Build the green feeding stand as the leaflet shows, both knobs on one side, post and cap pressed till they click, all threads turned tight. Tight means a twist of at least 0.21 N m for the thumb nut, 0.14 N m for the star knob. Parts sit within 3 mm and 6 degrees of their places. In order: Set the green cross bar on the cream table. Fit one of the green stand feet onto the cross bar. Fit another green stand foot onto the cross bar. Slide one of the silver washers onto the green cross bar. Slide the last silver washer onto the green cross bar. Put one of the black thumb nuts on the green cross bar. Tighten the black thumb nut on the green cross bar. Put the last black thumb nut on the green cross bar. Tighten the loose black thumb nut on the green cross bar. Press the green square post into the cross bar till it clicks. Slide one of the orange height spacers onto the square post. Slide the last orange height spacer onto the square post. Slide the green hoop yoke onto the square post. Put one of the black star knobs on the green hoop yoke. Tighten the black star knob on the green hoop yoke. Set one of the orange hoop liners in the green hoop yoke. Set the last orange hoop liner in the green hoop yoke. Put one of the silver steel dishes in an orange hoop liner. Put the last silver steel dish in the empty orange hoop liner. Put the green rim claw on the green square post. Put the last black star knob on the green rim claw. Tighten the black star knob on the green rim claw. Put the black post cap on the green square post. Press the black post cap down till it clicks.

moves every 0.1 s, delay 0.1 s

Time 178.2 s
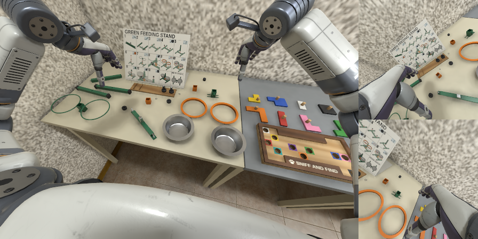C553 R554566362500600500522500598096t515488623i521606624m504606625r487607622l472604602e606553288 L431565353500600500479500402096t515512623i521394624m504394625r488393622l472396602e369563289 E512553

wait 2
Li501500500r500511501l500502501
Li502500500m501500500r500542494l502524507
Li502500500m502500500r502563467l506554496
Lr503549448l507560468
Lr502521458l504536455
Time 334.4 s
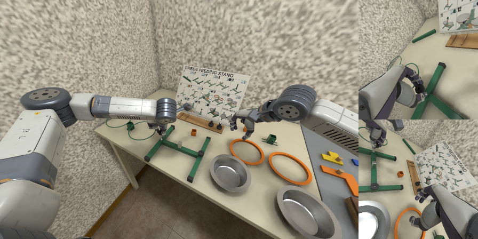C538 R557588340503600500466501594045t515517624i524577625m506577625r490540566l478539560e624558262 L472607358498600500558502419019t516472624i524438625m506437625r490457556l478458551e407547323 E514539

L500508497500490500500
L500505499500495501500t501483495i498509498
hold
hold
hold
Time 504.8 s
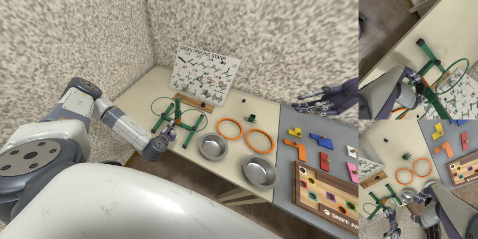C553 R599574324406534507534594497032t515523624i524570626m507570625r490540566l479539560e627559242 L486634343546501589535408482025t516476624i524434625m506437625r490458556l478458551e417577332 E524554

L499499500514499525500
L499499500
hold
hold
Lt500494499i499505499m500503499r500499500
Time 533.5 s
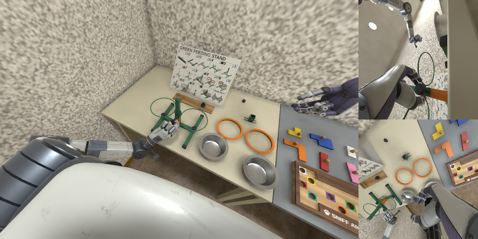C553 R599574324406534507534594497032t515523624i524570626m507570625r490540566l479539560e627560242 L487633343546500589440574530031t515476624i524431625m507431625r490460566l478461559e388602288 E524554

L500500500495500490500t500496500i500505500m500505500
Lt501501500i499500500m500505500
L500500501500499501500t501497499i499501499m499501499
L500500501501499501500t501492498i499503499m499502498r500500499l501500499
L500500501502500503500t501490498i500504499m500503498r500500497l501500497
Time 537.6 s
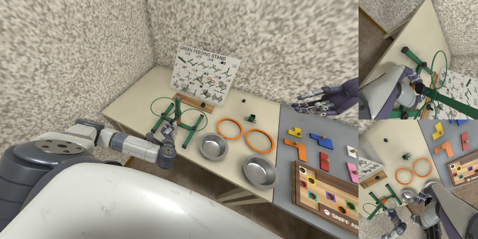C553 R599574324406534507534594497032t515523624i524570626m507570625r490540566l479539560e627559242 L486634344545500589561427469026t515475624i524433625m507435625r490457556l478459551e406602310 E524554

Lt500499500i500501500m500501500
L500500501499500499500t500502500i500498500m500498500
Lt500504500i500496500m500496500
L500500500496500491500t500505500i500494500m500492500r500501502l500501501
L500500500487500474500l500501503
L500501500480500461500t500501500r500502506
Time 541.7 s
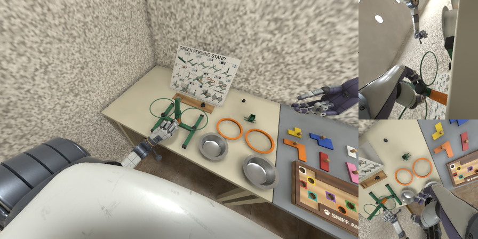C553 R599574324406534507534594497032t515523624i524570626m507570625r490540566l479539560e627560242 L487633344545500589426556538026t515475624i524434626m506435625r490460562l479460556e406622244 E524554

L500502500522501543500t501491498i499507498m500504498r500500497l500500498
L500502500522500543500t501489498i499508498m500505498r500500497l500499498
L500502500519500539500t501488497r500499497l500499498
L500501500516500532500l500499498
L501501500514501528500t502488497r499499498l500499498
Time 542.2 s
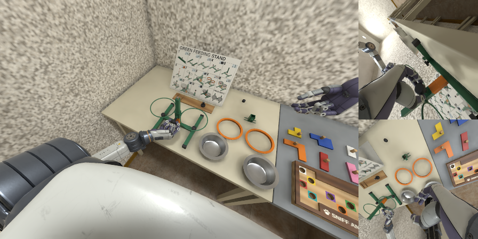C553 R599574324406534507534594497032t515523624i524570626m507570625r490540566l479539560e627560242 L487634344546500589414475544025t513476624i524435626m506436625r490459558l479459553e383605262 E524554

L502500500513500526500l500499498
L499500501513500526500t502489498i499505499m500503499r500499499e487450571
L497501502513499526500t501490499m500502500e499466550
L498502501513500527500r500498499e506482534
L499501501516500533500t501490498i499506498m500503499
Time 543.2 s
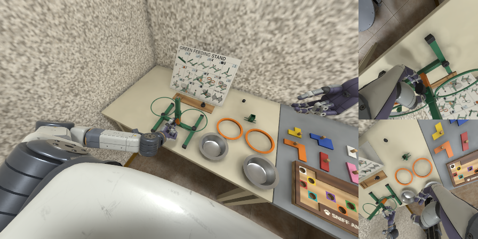C553 R599574324406534507534594497032t515523624i524570626m507570625r490540566l479539560e627559242 L487634344546500589511401495025t515476624i524435626m506437625r490457556l478458551e391595303 E524554

L500500501523499544500
L500500500521499540500
L500499500513499525500
hold
L500500500501499501500t500491498i499506498m501502499
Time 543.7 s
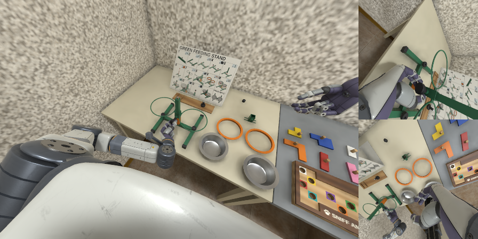C553 R599574324406534507534594497032t515523624i524570626m507570625r490540566l479539560e627559242 L486634344546501589561427469025t514475624i524435626m506436625r490457556l478458551e404605305 E524554

hold
Lt500494499i499505499m500502500
L500500500500500499500t500498500i500502500m499501500
Lt500501500i500499500m499499500
L500500500499500499500t500503500i500497500m500497500
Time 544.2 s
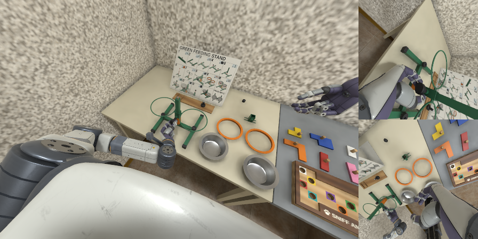C553 R599574324406534507534594497032t515523624i524570626m507570625r490540566l479539560e627559242 L486634344545500589561427469028t514477625i524434626m506435625r490457556l478458551e405605305 E524554

L500500501497500496500t500505500i500495500m500495500
L500501501490500481500t501505500i500493500m500492500r500502503l500502504
L501501500482500465500t501501500r500503504l500501503
L500500499479500458500i500498500r500500505l501502505
L500500499478500456500m501499500r500501503l500500503
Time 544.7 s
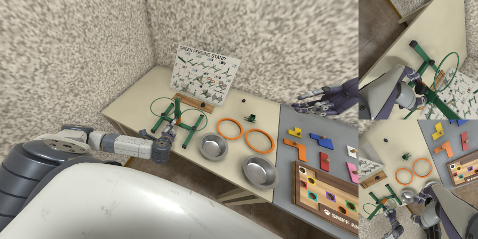C553 R599574324406534507534594497032t515523624i524570626m507570625r490540566l479539560e627559242 L487634344545500589522403489039t515481624i524426626m506427625r490459560l478460555e394598303 E524554

L501500499478500456500r500500502l500500503
L501499500478501456500r500500502l500500502
L500499500478501456500r500500502
L500499499479501458500r500500502l501500501
L501500499481501464500r500500502l501500501
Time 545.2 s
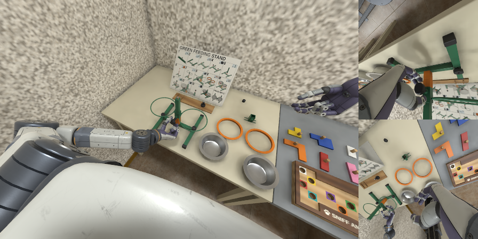C553 R599574324406534507534594497032t515523624i524570626m507570625r490540566l479539560e627559242 L487633344545499589444422527039t515480624i524427626m507426625r490459564l478460558e379584295 E524554

L501501499484501471500r500500502
L501500499487501474500l500501501
L501501499487501473500
L499502500485500471500e522554425
L497501500484499470500
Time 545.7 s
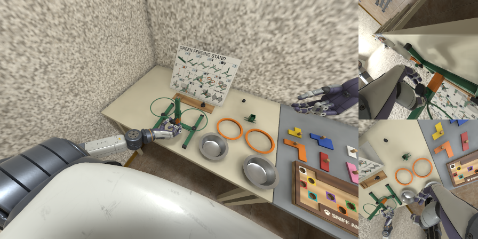C553 R599574324406534507534594497032t515523624i524570626m507570625r490540566l479539560e627559242 L488634344546501589415471544039t515481624i524427626m507426625r490459566l478461559e381602267 E524554

L499498501483499465500
L501499501481500460500
L501499501479500457500
L501498500478500456500
L500498500478499456500
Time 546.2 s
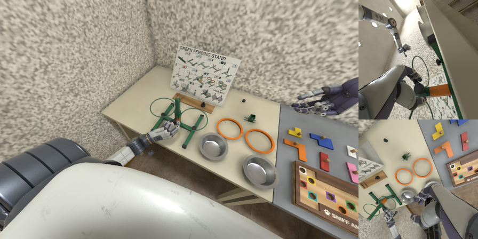C553 R599574324406534507534594497032t515523624i524570626m507570625r490540566l479539560e627559242 L487633344546500589424552539039t515480624i524427626m507426625r490459566l478461559e403620247 E524554

L500499500478499457500t500497500i500504500m500503500
L500499501479500457500t500495500i500507500m500505500
L501499501479500457500t500495500i500507500m500505500e530511492
L501500500485499470500t500495500i500507500m500505500e514505498
L500500500t501500500m500505500
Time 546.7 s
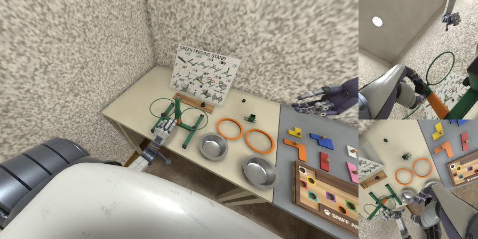C553 R599574324406534507534594497032t515523624i524570626m507570625r490540566l479539560e627559242 L487633344545500589484598509028t514476625i524434626m507432625r490459566l478461559e419627242 E524554

L499500500499500499500i500501499m500505500
Li499501499m500505500
Lm500505500
L501501500501500501500t501492499i499505499m500503499
Lt501483496i499510498m499506497r500500498l501499498
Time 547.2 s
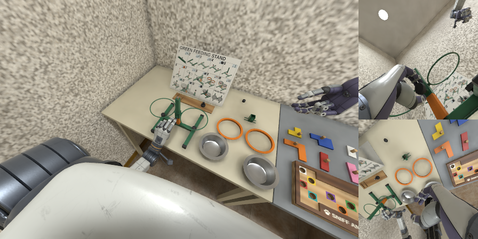C553 R599574324406534507534594497032t515523624i524570626m507570625r490540566l479539560e627559242 L487633344545499589485599508026t515477625i524434626m507437626r490459566l478461559e419627242 E524554

L500500500500500501500t502475493i498514496m499510495r500500497
L500500499500500501500t503475492l501500497
Lt503475492i498515495m500511495r500500497l500500498
Lr500500497l500500498
L499500499501500501500r500500497l500500498
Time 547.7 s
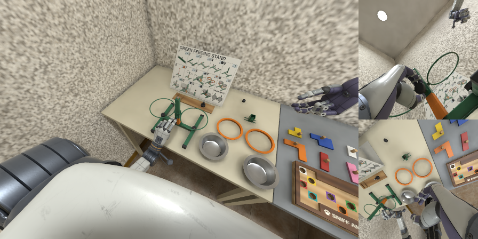C554 R599574324406534507534594497032t515523624i524570626m507570625r490540566l479539560e627559242 L487633344545500589484598508022t514474624i524436626m507438625r490459561l479460556e418627242 E524554

L500500499506500512500r500500497l501499498
L500500499514500528500
L500500498519500536500r500499497l500499498
L500501498520500538500
L500501499520501539500
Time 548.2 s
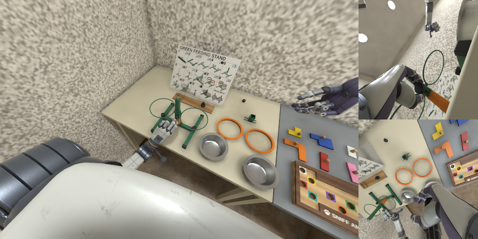C554 R599574324406534507534594497032t515523624i524570626m507570625r490540566l479539560e627559242 L487633344545499589441575530021t514473624i525436626m507438625r491459557l479459552e407622247 E524554

L500501499519501539500t503477493m499511495r499499499l500499499
L500502499519500539500
L500502499519500538500
L499502499514501527500
L499502499506501512500
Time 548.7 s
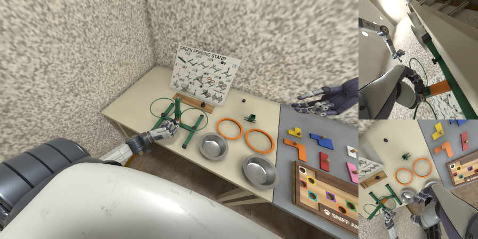C553 R599574324406534507534594497032t515523624i524570626m507570625r490540566l479539560e627559242 L488633345546500589411511545021t514473624i525436626m506438625r490458556l478458552e390612256 E524554

hold
hold
L500502498506500512500
L500502498512500523500
L499502498508500517500
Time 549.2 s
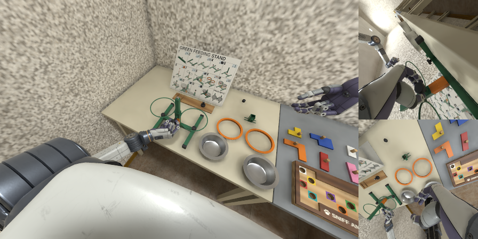C553 R599574324406534507534594497032t515523624i524570626m507570625r490540566l479539560e627559242 L487633345545499589411489545021t516474624i524436625m506439625r490458556l478458552e385607261 E524554

hold
hold
L499502498500501501500
hold
hold
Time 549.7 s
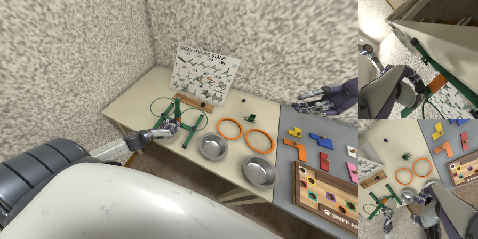C553 R599574324406534507534594497032t515523624i524570626m507570625r490540566l479539560e627559242 L487633345546500589412483545021t517474624i524436625m506439625r490458556l478458552e383605263 E524554

L500503498506500513500t499476493r500499499l500500499
L500503498511500523500
L499503499508500517500
hold
Lt497476492m500508496
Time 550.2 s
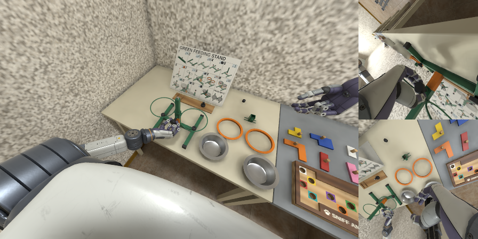C553 R599574324406534507534594497032t515523624i524570626m507570625r490540566l479539560e627559242 L488633345545499589418460541020t517473624i524436625m506440624r490457556l478458551e378597273 E524554

hold
hold
hold
L500502498506501513500t496477492
L500503498511501523500
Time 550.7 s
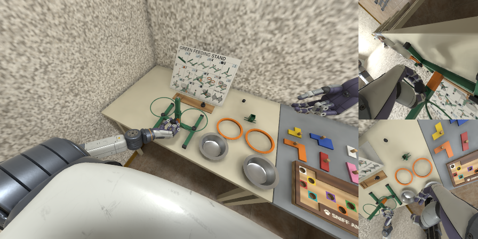C553 R599574324406534507534594497032t515523624i524570626m507570625r490540566l479539560e627559243 L488633345546499589421453540020t517473624i524437625m506440624r490457556l478458551e378594279 E524554

L497503499508500518500
L497502500503500508500
L498502498
hold
hold
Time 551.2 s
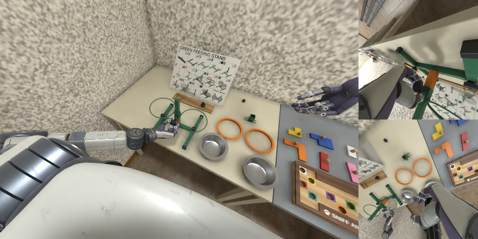C553 R599574324406534507534594497032t515523624i524570626m507570625r490540566l479539560e627559243 L487633345546500589430438536014t514470623i524439625m506442623r490457556l478458551e377586289 E524554

L499502499
L499502499500500502500
L500501499505500511500
L499502499511500521500
L499502498509500518500t500481494i498512496m500507498
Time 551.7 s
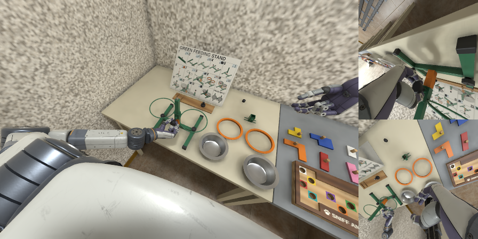C553 R599574324406534507534594497032t515523624i524570626m507570625r490540566l479539560e627559242 L487633345546499589441425530011t513467622i524441624m506443623r490457556l478458551e378584295 E524554

hold
hold
hold
hold
hold
L499502499505500513500
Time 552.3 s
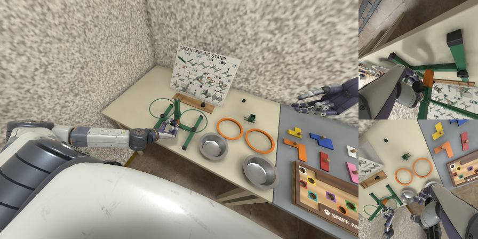C553 R599574324406534507534594497032t515523624i524570626m507570625r490540566l479539560e627559242 L487633345546499589446421527011t515468623i523441624m506444624r490457556l478458551e379584296 E524554

L499502499511500523500
L499502498508500518500
Lt496482494m500504498
hold
hold
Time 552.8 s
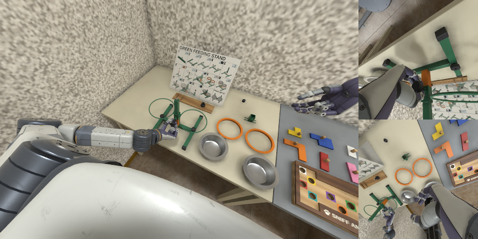C553 R599574324406534507534594497032t515523624i524570626m507570625r490540566l479539560e627559242 L487633345546500589465408518009t517467623i523442624m506445623r490457556l478458551e382585300 E524554

L498502499506499513500
L499502499512499523500t494482494m500503499
L500502499509500517500
L499502499503500507500t491483494
L499502499
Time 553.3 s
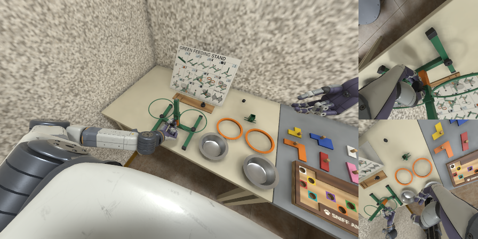C553 R599574324406534507534594497032t515523624i524570626m507570625r490540566l479539560e627559242 L487633345547500589486401507007t518467623i523443624m506447622r490457556l478458551e386589302 E524554

hold
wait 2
L499502499500499500500t492486495i499507498m500499501
L499502499499499499500t493488496i499505499m500498502
L498502499499499498500t494490496m501497502
L499502499499499497500t496493498i500503499
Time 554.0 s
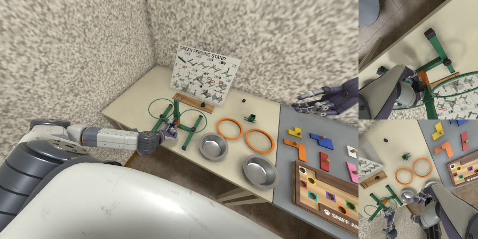C553 R599574324406534507534594497032t515523624i524570626m507570625r490540566l479539560e627559242 L487633345546500589485402508009t514467623i523443624m506445623r490457556l478458551e386589302 E524554

L499502499499499497500t499497499i500501499m500500499
L499501499498500498500t501500500i500499500
L500501499498500498500t501502500i500496500m499499499
L500501499499500497500t501504500i500494501m500497500
L500500499499500497500t501514500i500485501m500482501r500502504l500502504
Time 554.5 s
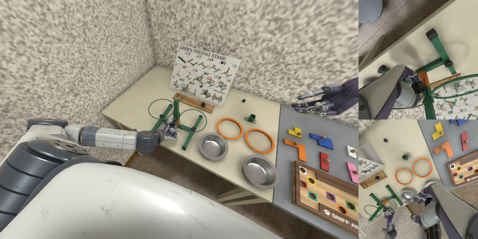C553 R599574324406534507534594497032t515523624i524570626m507570625r490540566l479539560e627559242 L487634345546500589480403511016t514472624i523440624m505442623r490457556l478458551e385588301 E524554

L499500498499500497500t501508500i500492501m501489501r500501504l500501503
L496499490t500509500i500489500m500487501r500502507l501502505
L492499482t500504501m500493501l501500503
L489500478t500502501r500501505l500500503
L489500478i500498500r500500502l500500502
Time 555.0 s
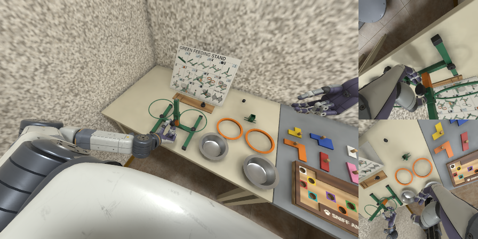C553 R599574324406534507534594497032t515523624i524570626m507570625r490540566l479539560e627559242 L483634338546500589478403512044t515484624i523425625m506424625r490460564l478460557e381586298 E524554

L493500487r500500502
Ll501500501
Ll501500501
hold
Ll500501501
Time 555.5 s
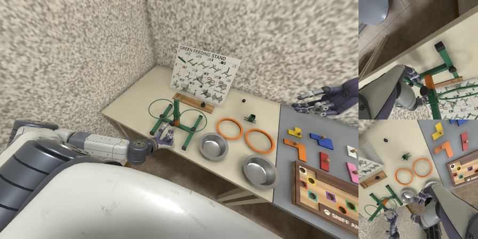C553 R599574324406534507534594497032t515523624i524570626m507570625r490540566l479539560e627559242 L482634335546500589478403512044t515483625i523424625m506424625r490460566l479460559e380585297 E524554

hold
hold
hold
L504500505500499500500t500497500i500503501m500503500
L507500510500498500500t500495499i500501500m500502499
L508500512500498500500t500497500i500502500m500502500
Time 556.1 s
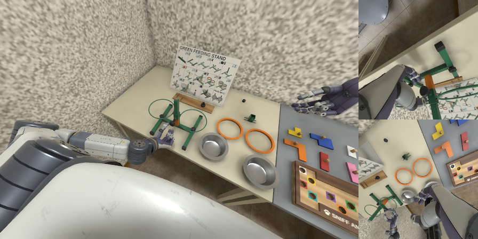C553 R599574324406534507534594497032t515523624i524570626m507570625r490540566l479539560e627559242 L483634336545500589478403511041t515482625i523425625m506425625r490460566l478461559e381587297 E524554

L508500512501498500500t500496500i500501500m500502500
L505500507t500501500i500499500m500499500
Lt500501500i500501500m501500500
hold
Li500501500
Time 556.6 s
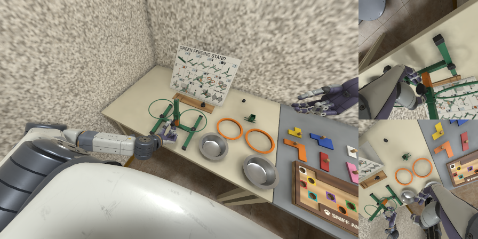C553 R599574324406534507534594497032t515523624i524570626m507570625r490540566l479539560e627559242 L485634340543499590477403510038t515479624i523427625m507426625r490460566l478461559e384589299 E524554

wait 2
Lt500495500i500504500m500504500
hold
L500500500500500501500t500495500i500504500m500504500
Lt500501500i500504500m500504500
Lt500502500i500504500m500504500
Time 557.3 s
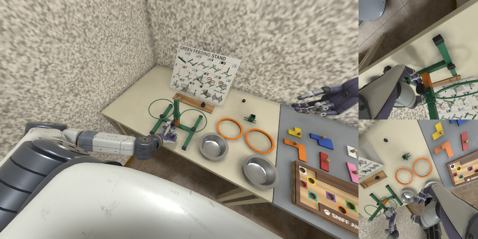C553 R599574324406534507534594497032t515523624i524570626m507570625r490540566l479539560e627559242 L485634340543500590478403510029t515476625i523432625m507432625r490460566l478461559e384589299 E524554

L500501501i500504500m500504500
L500501501501500501500i500505500m500504500
L500500500i500505500m500504500
Lt500494499i500501499m499501499
Lt501484497i499505498m499504498r500500498l501499498
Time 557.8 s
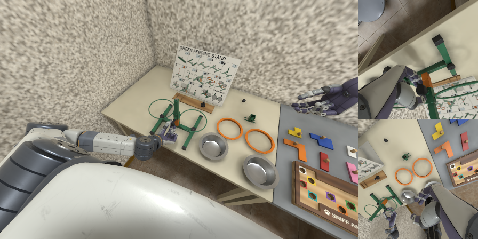C553 R599574324406534507534594497032t515523624i524570626m507570625r490540566l479539560e627559242 L485634340543499590479403509028t515479625i524436626m507436625r490460566l478461559e384590299 E524554

L500499501500500501500t502476494i499509497m499508497r500500497
L500500500t502475493i498512497m500510496r500500497l501500497
Li498513496m500512496r500500497l500500498
Lt502476493i498514496r500500497l500500498
Lr500500497l500499498
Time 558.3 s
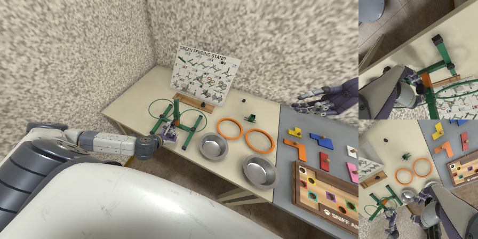C553 R599574324406534507534594497032t515523624i524570626m507570625r490540566l479539560e627559242 L485634340543500590480402509024t515475624i524436625m506437625r490460561l479460556e384590299 E524554

Lr500500497l501499498
hold
L500500500503500505500t502475492r500499497l500499498
L499500500508500515500
L500500500508500518500
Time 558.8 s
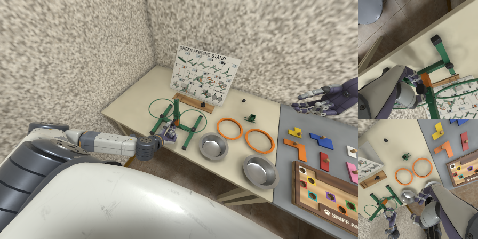C553 R599574324406534507534594497032t515523624i524570626m507570625r490540566l479539560e627559242 L485634340543499590490401504024t517475624i524436626m506437625r490459557l479459552e386592299 E524554

L500500501505500511500t499475492r500499499l500499499
hold
hold
Lt495475492i498514495m500509496r499499499
hold
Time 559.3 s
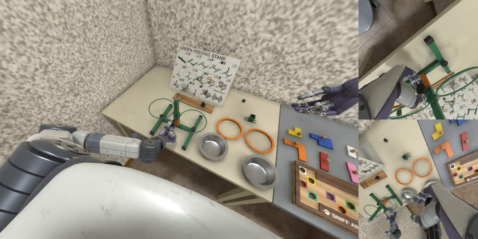C553 R599574324406534507534594497032t515523624i524570626m507570625r490540566l479539560e627559242 L485634340544499590499400500024t519475625i523435626m506438625r490458556l478458551e388594300 E524554

hold
L499500501505499512500t494475492r500499500
L499500501510499521500
L500500500507500515500t492475492m500508496
L500500500503500506500
Lt489476492m500507497
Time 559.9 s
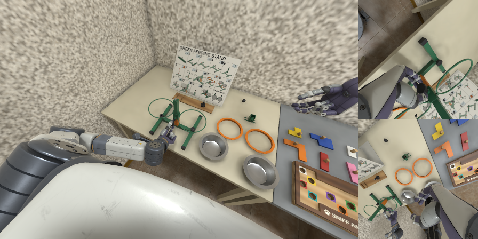C553 R599574324406534507534594497032t515523624i524570626m507570625r490540566l479539560e627559242 L485634340543500590518402491023t521475624i523435626m506439624r490457556l478458551e393599301 E524554

hold
Lt488476492
hold
L499500500501500503500t487476492
L499500500506500512500
L499500500510500520500
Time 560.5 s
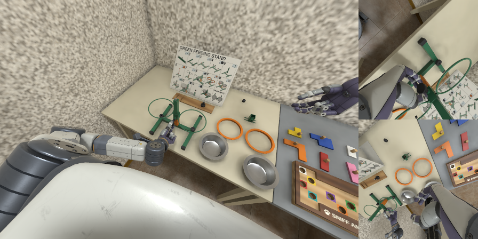C553 R599574324406534507534594497032t515523624i524570626m507570625r490540566l479539560e627559242 L485634340543500590522403489023t519475624i523434626m506439624r490457556l478458551e395600301 E524554

L500499500507500515500
L501498500503500506500t505484496i498519494m500506498
L501498500t512495500i499512498m500503500l500500499
Lt512495500i498512497m500502500
Lt511496500i498510497m500501500
